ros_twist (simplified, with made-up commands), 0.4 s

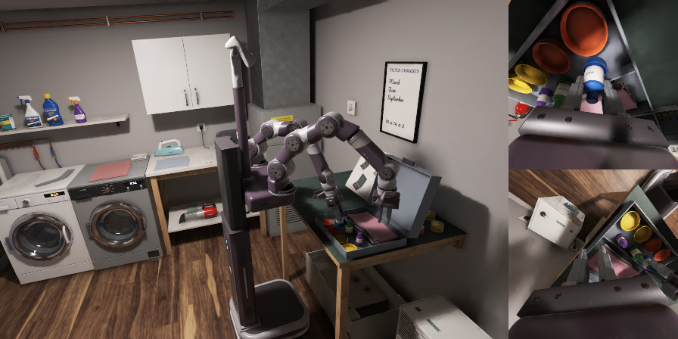R 365 -517 1063, 6 7 -100, -71 70 0, 20. L 358 -219 920, 23 -27 -94, 75 66 0, 35. Base. Camera -395 -1356 1724, 25 90 -37, 95 -30 -8

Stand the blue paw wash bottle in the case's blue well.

right_twist: {linear: {x: 0.001, y: 0.000, z: -0.001}, angular: {x: 0.00, y: 0.00, z: 0.00}}
right_gripper: {position: 0.020}
left_twist: {linear: {x: 0.001, y: -0.002, z: -0.002}, angular: {x: 0.00, y: -0.01, z: 0.00}}
left_gripper: {position: 0.078}
cmd_vel: {linear: {x: 0.000, y: 0.000}, angular: {z: 0.000}}
